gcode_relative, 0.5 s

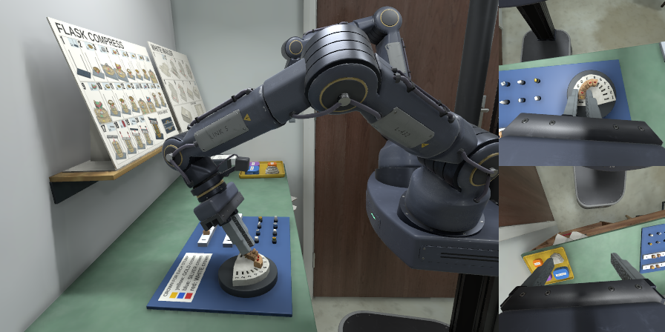R 410 -204 258, 0 0 -100, 0 100 0, 110. L 463 320 63, -51 4 -86, 9 100 0, 14. Camera 325 804 368, 24 -93 -27, -97 -23 -5

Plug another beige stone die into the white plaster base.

T1 G91 G1 X0.0 Y0.1 Z0.0
T2 G91 G1 X0.0 Y-0.4 Z-11.6 A0.0 B0.0 C0.0 S0.0
